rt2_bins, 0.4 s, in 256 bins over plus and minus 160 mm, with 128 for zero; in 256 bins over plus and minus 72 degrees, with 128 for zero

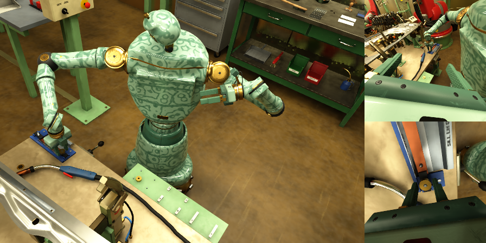R 405 -458 721, 0 -1 -100, -85 53 -1, 35. L 363 166 1129, 10 -95 -29, -91 3 -41, 110. Base. Camera 1219 67 1824, -71 3 -70, -7 99 11

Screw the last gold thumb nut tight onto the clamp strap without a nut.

0 131 148 148 128 128 150 173 128 128 128 128 128 128 0 128 128 128
